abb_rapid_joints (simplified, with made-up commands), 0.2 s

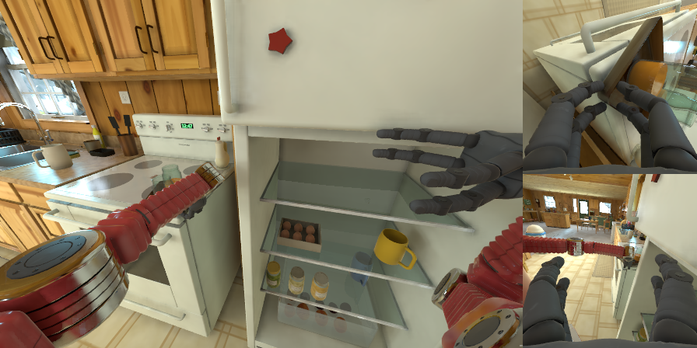R joints 17 49 81 140 -49 92 -86, 224 -337 331, 70 71 -9, 72 -69 12, 126, tips 18 -74 147, 18 74 147, -18 74 147, -18 -74 147. L joints 91 -21 -88 29 -139 79 81, 743 -71 26, 63 30 -72, 65 31 69, 17, tips 18 17 148, 18 -16 147, -18 -12 147, -18 19 147. Torso joints 379. Camera 123 -46 421, 78 -46 -42, -50 -86 0
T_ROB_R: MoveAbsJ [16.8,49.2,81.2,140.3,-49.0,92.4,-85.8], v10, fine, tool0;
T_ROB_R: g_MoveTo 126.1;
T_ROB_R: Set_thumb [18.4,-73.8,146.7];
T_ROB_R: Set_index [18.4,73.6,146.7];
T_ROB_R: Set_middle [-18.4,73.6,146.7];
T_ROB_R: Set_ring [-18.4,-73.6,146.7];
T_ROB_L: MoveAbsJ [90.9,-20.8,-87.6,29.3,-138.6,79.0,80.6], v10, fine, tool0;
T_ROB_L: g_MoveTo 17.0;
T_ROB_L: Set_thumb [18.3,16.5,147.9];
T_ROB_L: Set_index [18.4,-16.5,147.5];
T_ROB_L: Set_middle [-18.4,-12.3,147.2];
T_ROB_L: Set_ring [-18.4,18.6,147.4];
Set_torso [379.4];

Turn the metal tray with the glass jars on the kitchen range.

T_ROB_R: MoveAbsJ [16.8,49.2,81.0,140.3,-49.2,92.3,-85.9], v10, fine, tool0;
T_ROB_L: MoveAbsJ [90.4,-20.8,-87.8,28.8,-138.7,78.3,80.6], v30, fine, tool0;
T_ROB_L: g_MoveTo 2.0;
T_ROB_L: Set_thumb [18.3,12.5,146.9];
T_ROB_L: Set_index [18.4,-12.5,146.5];
T_ROB_L: Set_middle [-18.4,-9.3,146.2];
T_ROB_L: Set_ring [-18.4,14.7,146.4];
